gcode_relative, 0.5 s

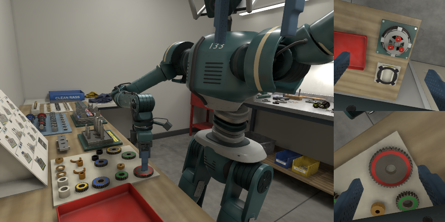R 300 -72 47, 0 -1 -100, 30 95 -1, 81. L 289 301 433, 0 0 -100, 0 100 0, 110. Base. Camera 564 515 379, -50 -83 -23, -86 51 3

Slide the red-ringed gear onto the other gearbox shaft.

T1 G91 G1 X0.1 Y2.2 Z-8.0
